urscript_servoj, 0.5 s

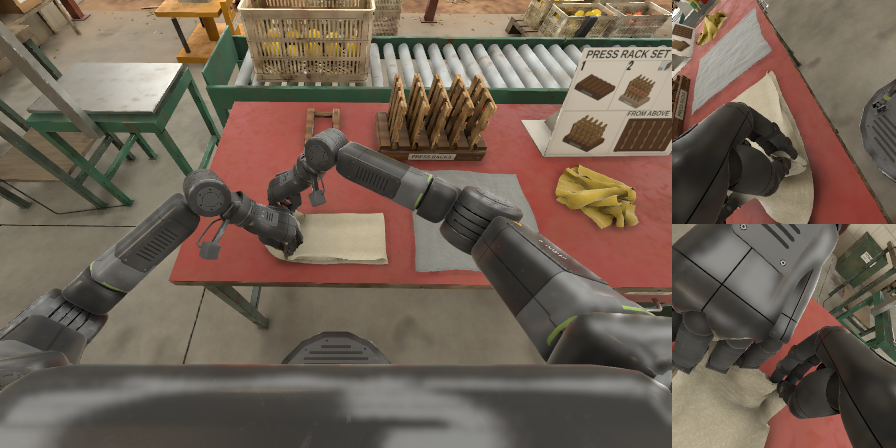R joints 59 6 -71 73 75 -63 -35, 442 122 864, 0 -1 -100, -2 100 -1, 0, tips 12 49 120, 22 56 125, 3 58 126, -13 51 122, -28 53 109. L joints 26 41 -38 115 74 -78 -42, 336 123 866, -1 0 -100, -1 100 0, 0, tips 12 -48 120, 22 -56 126, 4 -58 126, -13 -51 122, -27 -52 109. Torso joints 338. Base. Head 0 57. Camera 68 2 1415, 53 0 -85, 0 -100 0
servoj([1.0330, 0.1008, -1.2394, 1.2749, 1.3166, -1.0943, -0.6087]) # right
rq_move(255) # right
set_thumb([0.012, 0.049, 0.120]) # right
set_index([0.022, 0.056, 0.125]) # right
set_middle([0.003, 0.058, 0.126]) # right
set_ring([-0.013, 0.051, 0.122]) # right
set_little([-0.028, 0.053, 0.109]) # right
servoj([0.4549, 0.7232, -0.6663, 2.0145, 1.2944, -1.3549, -0.7284]) # left
rq_move(255) # left
set_thumb([0.012, -0.048, 0.120]) # left
set_index([0.022, -0.056, 0.126]) # left
set_middle([0.004, -0.058, 0.126]) # left
set_ring([-0.013, -0.051, 0.122]) # left
set_little([-0.027, -0.052, 0.109]) # left
set_torso([0.338])
set_base([0.000, 0.000, 0.0000])
set_head([0.0012, 1.0016])

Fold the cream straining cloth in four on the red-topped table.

servoj([1.0334, 0.1125, -1.2347, 1.2905, 1.3190, -1.0983, -0.6025]) # right
set_thumb([0.020, 0.079, 0.101]) # right
set_index([0.019, 0.034, 0.114]) # right
set_middle([0.005, 0.044, 0.119]) # right
set_ring([-0.013, 0.052, 0.122]) # right
servoj([0.4631, 0.7126, -0.6719, 2.0176, 1.2893, -1.3600, -0.7142]) # left
set_thumb([0.021, -0.079, 0.100]) # left
set_index([0.019, -0.032, 0.113]) # left
set_middle([0.005, -0.043, 0.119]) # left
set_ring([-0.013, -0.050, 0.122]) # left
set_base([0.000, 0.000, 0.0001])
set_head([0.0038, 1.0008])
